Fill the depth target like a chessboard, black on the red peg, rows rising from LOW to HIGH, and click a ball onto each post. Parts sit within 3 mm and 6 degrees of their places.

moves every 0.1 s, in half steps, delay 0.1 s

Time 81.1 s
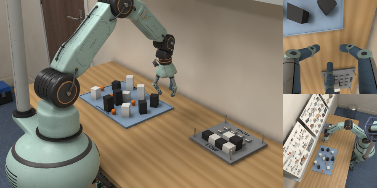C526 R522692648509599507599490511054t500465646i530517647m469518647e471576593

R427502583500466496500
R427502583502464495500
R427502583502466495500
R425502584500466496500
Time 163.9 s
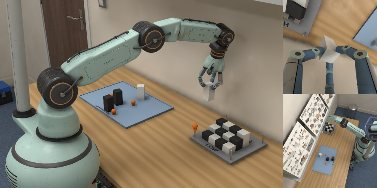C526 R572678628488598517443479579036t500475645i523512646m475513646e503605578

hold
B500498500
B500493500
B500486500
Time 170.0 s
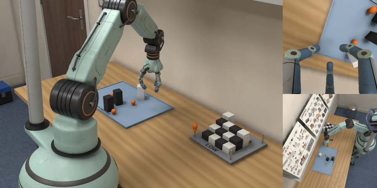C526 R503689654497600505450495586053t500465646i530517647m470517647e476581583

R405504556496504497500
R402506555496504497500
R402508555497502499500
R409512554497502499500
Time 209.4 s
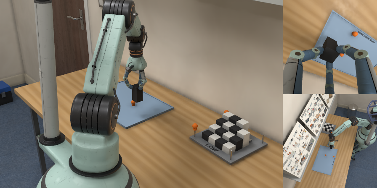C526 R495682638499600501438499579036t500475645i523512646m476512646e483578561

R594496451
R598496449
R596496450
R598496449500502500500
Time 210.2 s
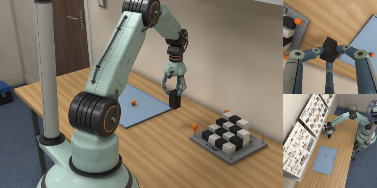C526 R538681616499600501439499579036t500475645i523512646m476512646e502575549

R596496450i478491490m522491490
R596496450
R598496449500502500500
R595496453
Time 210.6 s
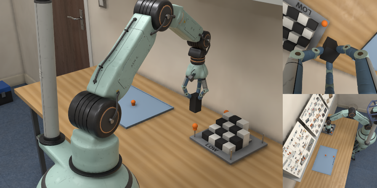C526 R559680605500600501440499580036t500475645i523512646m476512646e512578544

R595496453
R596498450
R596498450
R597502452499502498500
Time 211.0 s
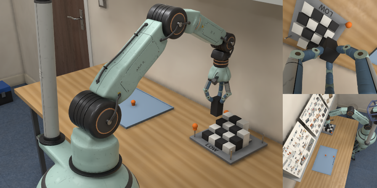C526 R581679594499600501441499580036t500475645i523512646m476512646e522584540

R597506452
R591510455
R580514458
R560512468t500512495i478491490m523492489
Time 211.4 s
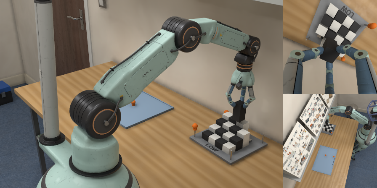C526 R601681584499600501441499581036t500475645i523512646m476512646e533596536

R536508482
R516504492
hold
hold
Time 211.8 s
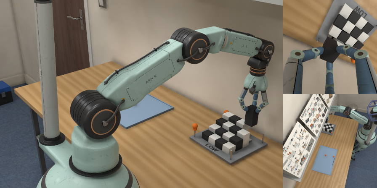C526 R608682580500600500441499581036t500476645i524512646m477513646e536600535

hold
hold
hold
R499500503
hold
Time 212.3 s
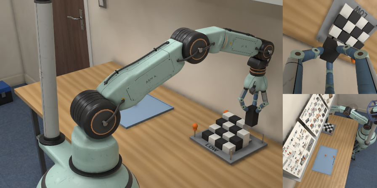C526 R608682580500600500441500581036t500476645i524512646m477513646e536600535

hold
hold
R498514501500502500500i477492490
R498532501
R498556501
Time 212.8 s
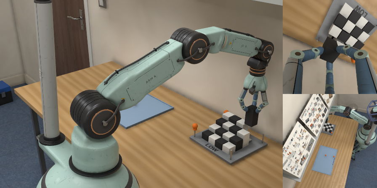C526 R608685580500600500442500582036t500476645i523513646m476513646e536601536

R498572501
R497568499
R500550500
R502532499502500499500
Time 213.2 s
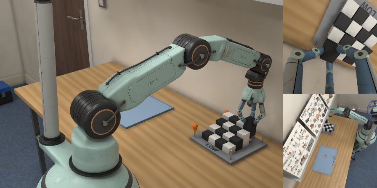C526 R608699580500600500442500582036t500476645i523513646m476513646e538607537

R500522500
R500518500
R500514500
hold
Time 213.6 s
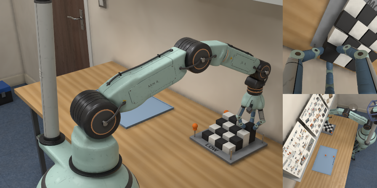C526 R608704580500600501442499581036t500476645i523513646m476513646e539610537

R500502500
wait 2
Rt500506498i488496496m512496496
Rt500501500i499500500m501500500
Rt500498500i502501500m498501500
Rt500496500i503502500m497502500
hold
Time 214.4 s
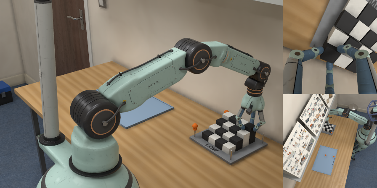C526 R608704580500600501442499582041t500473645i526514646m474514646e539610537

hold
hold
Ri501501500
R500490500
R498470501i501501500
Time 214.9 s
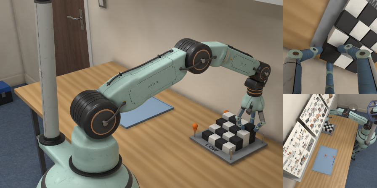C526 R608703580500600501442499581044t500471645i527515646m473515646e539609537

R489448505t500498500i501501500
R470430512t500497501m499501500
R447434524500502500500t500502501i496498500m504499500
R426452535498504501500t500502501i496498500
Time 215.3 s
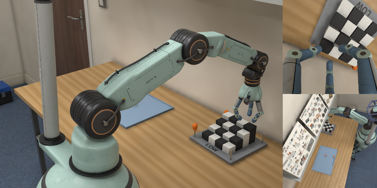C526 R601690583501600501443499582045t500470646i527515646m473515646e533597537

R409476543498504501500t500503501
R402492546500504500500t500501500
R400504545501504502500t500507498i492496497m508495497
R401510544499504503500t500503499i497498499m503498499
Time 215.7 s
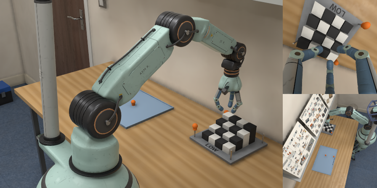C526 R580688593501600501445499584035t500474646i522513646m478513646e522585541

R402514546498504501500t500508497i490494496m510494496
R402516546500506500500t500501500i499500500m501499500
R401516547t500506499i493496498m507496498
R400516545499504503500t500495502i506504503m494504503
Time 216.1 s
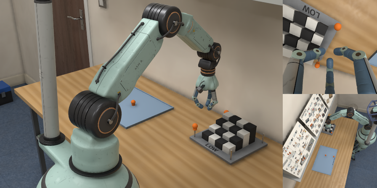C526 R559691603501600501448500586022t500480645i516509644m484509644e512580547

R403516543499504503500
R402516546500504500500
R402516546500504500500t500498501
R404516545501504502500
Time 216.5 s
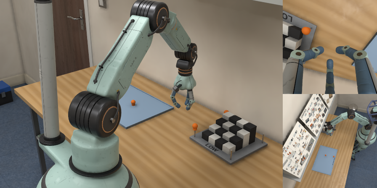C526 R537694613501600500451500587035t500475646i522513646m479513646e502579553

R401518544501504502500
R400516545500504500500
R402516546500504500500
R404516545501504502500
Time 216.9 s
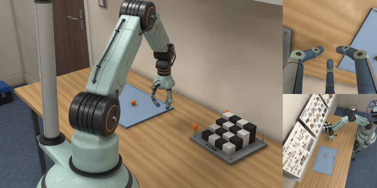C526 R515698623501600500454500589035t500474647i522513646m478513646e492581559

R402516546501504502500
R401516547501504502500
R401516544500504500500
R401516544500504500500
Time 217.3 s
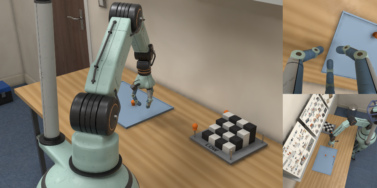C526 R491702634501600500457500590035t500474647i522513646m478513646e482585566

R402518546501504502500
R402520546501504502500
R406520544500504500500
R409520543500504500500
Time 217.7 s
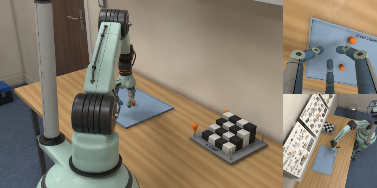C526 R469706644501600499460501592035t500474647i522513646m478513646e470592573

R427518534
R453512521
R475506512
R489504505
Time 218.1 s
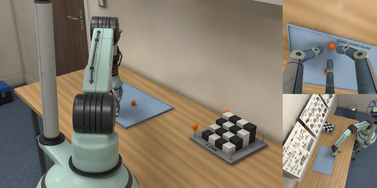C526 R460709649500600500461501592035t500474647i522513646m478513646e464598576

hold
hold
hold
R502512499
R502528499
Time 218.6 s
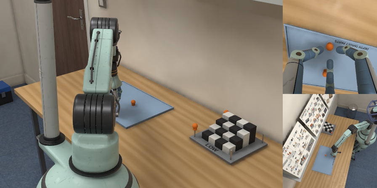C526 R460709649500600500461500592035t500474647i522513646m478513646e464599576

R502540499
R500544500
R500538500
R500524500
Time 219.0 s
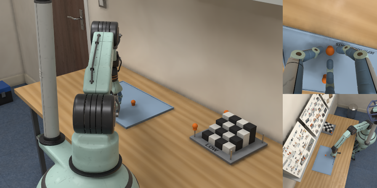C526 R460718648500600500461500592035t500474647i522513646m478513646e464605578

R500512500
hold
hold
hold
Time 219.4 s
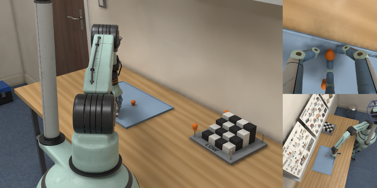C526 R460720648500600500461500592035t500474647i522513646m478513646e464606579

Rt500512500i490494500m509494500
hold
Rt500505500i493496500m507496500
Rt500508496i490494495m511494495
Rt500517490i479488486m521488486
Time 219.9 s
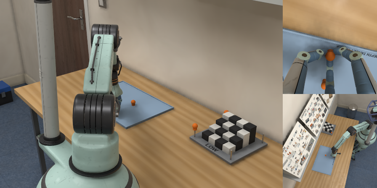C526 R460720648500600500461500592018t500484647i515509647m485508647e464606579

Rt500524485i471484478m528484478
R502488499t500527482i467481472m532482472
R504468498t500527482i467481471m533481472
R515452486
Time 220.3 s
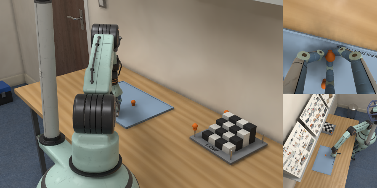C526 R460718648500600500461500592012t500487645i513507645m488507644e464603578

R538440468500502500500
R560444450
R576464438
R583480430
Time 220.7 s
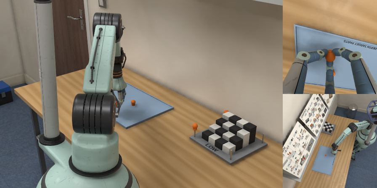C526 R470707640500600501461499592011t500487644i512507645m488507644e471589570

R583490430
R587494428498502501500
R587494428
R587494428
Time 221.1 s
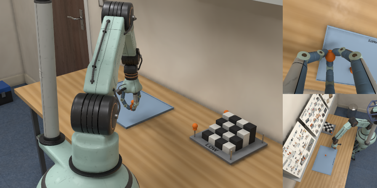C526 R489705625499600501462499593011t500487644i512507645m488507644e482579562

R584494431
R584494431
R585494429500502500500
R585496429
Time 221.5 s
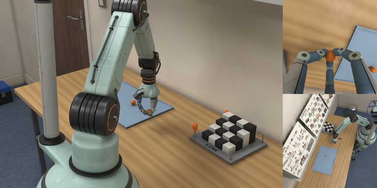C526 R508703609499600500462499593011t500487644i512507645m488507644e492574554

R585494429
R586494431
R586494431
R585496429499502498500
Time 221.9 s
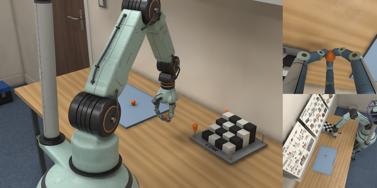C526 R527702594499600501463499593011t500487644i512507645m488507644e501571545

R586494431i467480470
R586494431
R584494431
R586496431
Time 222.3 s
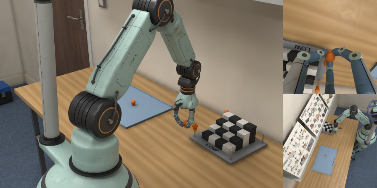C526 R546701578499600501463499593011t500487645i512507645m488507644e510570536

R586496431500502500500
R586498431
R586502431
R583508432
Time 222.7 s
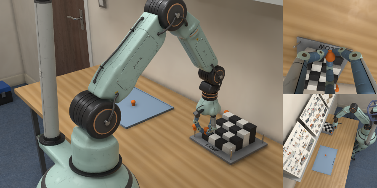C526 R565700563499600501464498593011t500487645i512507645m488507644e520573528

R579512434
R566512448
R545510464
R522506482
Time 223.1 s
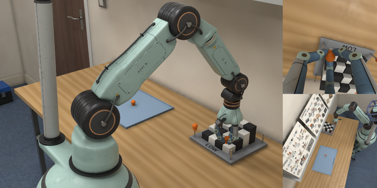C526 R581703550499600501464499593011t500487645i512507645m488507644e528578523

R508502494
hold
hold
R498510501497502499500
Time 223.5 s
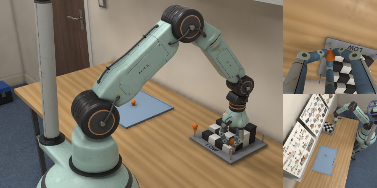C526 R583703548499600501464499593011t500487645i512507645m488507644e528578522

R498520501496502502500
R501524502
R500522500
R500516500
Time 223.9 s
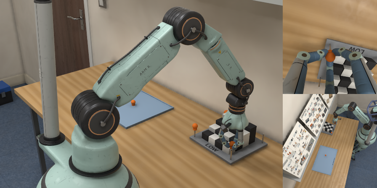C526 R583707548498600499465500594011t500487645i512507645m488507644e530581524

R498514501
hold
hold
hold
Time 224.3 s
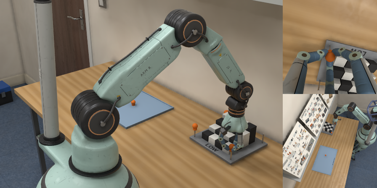C526 R583710548498600499465500594011t500487645i512507644m488506644e531582524

hold
R500506500
R500512500
R502516499
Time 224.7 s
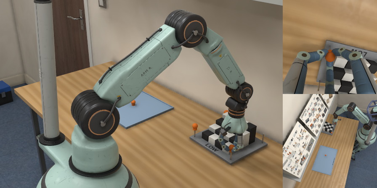C526 R583710548499600499465500594011t500487644i512507644m488506644e531583524

R500520500
R500520500
Ri467481472m532482472
R500510500
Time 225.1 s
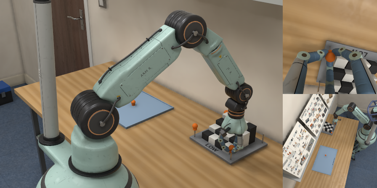C526 R583711548499600499465500594011t500488644i512507644m488506644e531583524

R500502500
R502498499
R502494499
hold
hold
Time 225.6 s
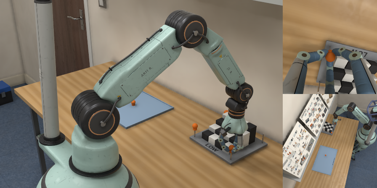C526 R583710548498600499465500594011t500487644i513507645m488507644e531583524

Rt500514492i481489488m518489488
Rt500499500i499500500m501500500
Rt500498500i501501500m498501500
Rt500497500i503502500m497502500
R500498500t500493500i506503500m494503500
Rt500491501i507504500m492504501
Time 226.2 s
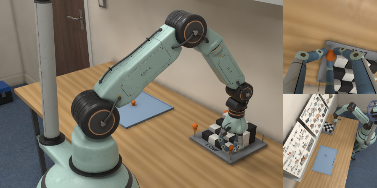C526 R583710548499600499465500594019t500483645i516510646m485509645e531582524

Rm494503501
Rt500496501
R498490501i501500501
R498470501m499501501
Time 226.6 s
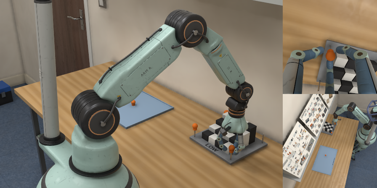C526 R583710548498600499465500594034t500475646i522513646m479512646e531582524

R487454515
R468446538
R451454562502502499500
R438474578504502498500
